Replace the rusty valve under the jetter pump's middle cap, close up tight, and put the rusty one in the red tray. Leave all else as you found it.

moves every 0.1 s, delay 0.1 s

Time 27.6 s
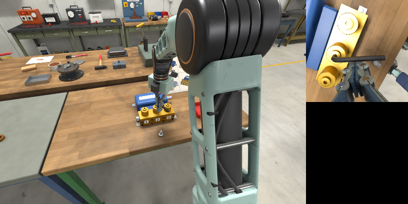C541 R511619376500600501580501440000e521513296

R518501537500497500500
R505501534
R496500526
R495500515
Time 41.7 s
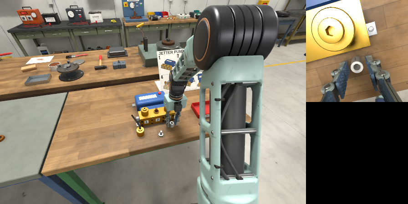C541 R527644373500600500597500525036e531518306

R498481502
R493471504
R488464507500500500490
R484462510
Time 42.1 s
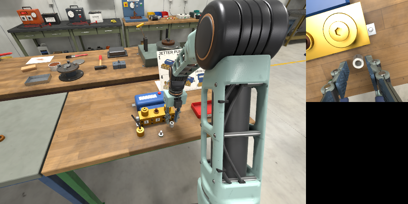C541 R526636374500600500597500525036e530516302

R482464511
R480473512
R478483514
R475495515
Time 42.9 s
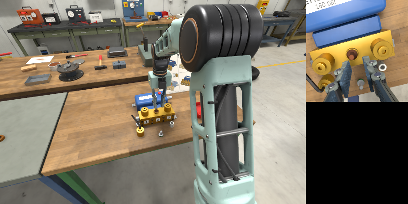C541 R508621384500600500597500525026e524518305

hold
hold
hold
R501506501
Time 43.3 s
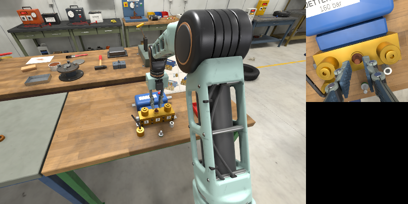C541 R506623386500600500597500525026e523519307

R501513501
R501514500
R500511500
R500506500
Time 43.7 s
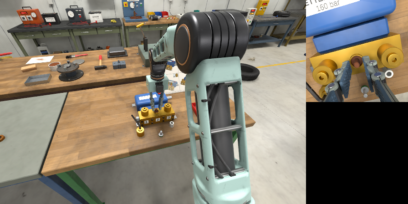C541 R506627386500600500597500525026e523520308

hold
hold
R500499500500500500474
hold
R500500500
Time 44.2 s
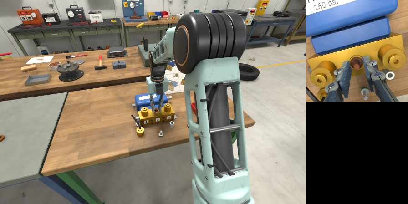C541 R506629386500600500597500525026e523521309

hold
hold
hold
hold
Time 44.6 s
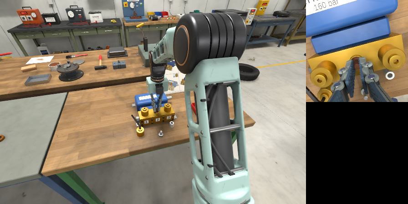C541 R506629386500600500597500525011e523521309

hold
R500492500
R501482500
R505472501
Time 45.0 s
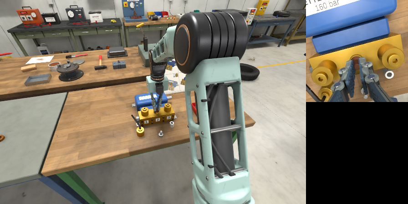C541 R506626386500600500597500525010e523520308

R509468502
R515471503
R520477504
R525486505
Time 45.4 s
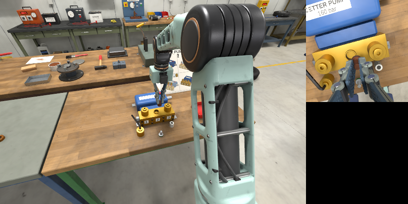C541 R511613387500600500597500525010e525518304

R531493506
R540498508
R547502509
R550507509
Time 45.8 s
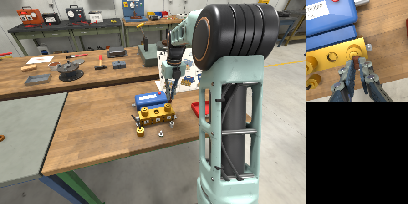C541 R527611390500600500597500525010e530518305

R549511509
R547515509
R547516510
R549516509
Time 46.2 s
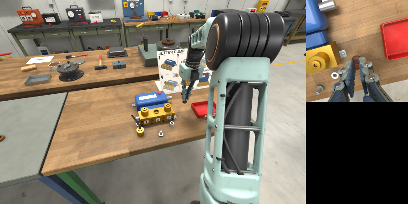C541 R548616394500600500597500525010e538521310

R548516509
R548516509
R546516509
R540514507
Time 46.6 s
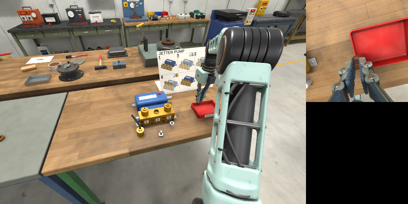C541 R570623398500600500597501525010e547527316

R533513506
R523513504
R515513503
R507508501
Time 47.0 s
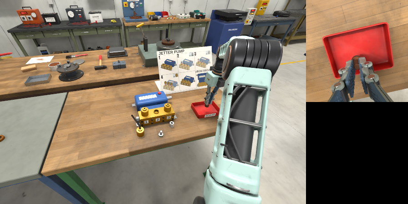C541 R583630400500600500597501525010e554534321

R502502500
hold
hold
R500509500
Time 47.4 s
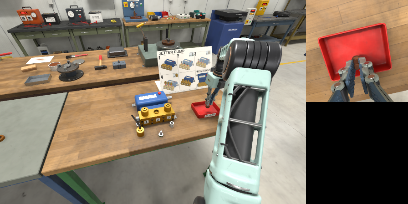C541 R584631400500600500597500525010e555535322

R500517500
R500519500
R500516500
R500513500
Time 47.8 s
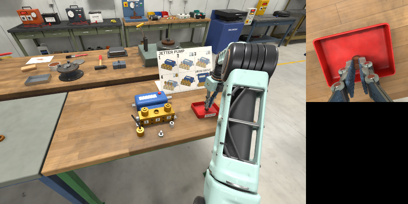C541 R584637400500600500597500525010e555537323

R500510500
R500505500
hold
hold
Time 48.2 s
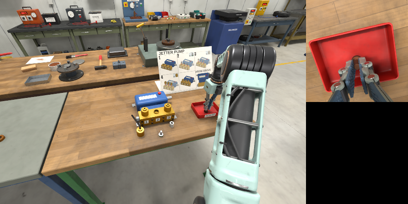C541 R584641401500600500597500525010e555538325

R500502500500500500515
hold
R500501500
hold
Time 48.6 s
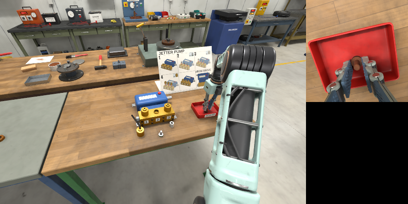C541 R584641400500600500597500525026e555538324

R500494500
R499487500
R496482498
R492483495
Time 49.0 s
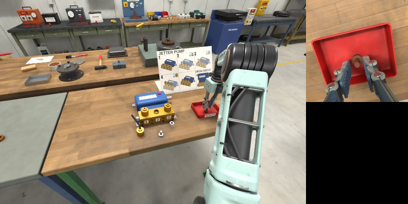C541 R584637400500600500597500525026e555537324

R485487491
R476494485
R466498480
R459500475
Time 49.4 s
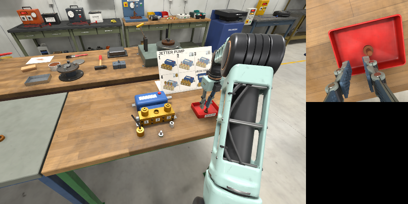C541 R575633395500600500597500525026e551531319

R455500473
R453500472
R453501472
R453501472
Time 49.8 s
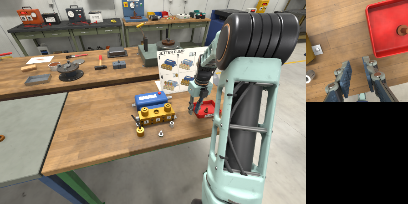C541 R555633383500600501597499525026e542521309

R454501472
R455501472
R454501472
R453501472
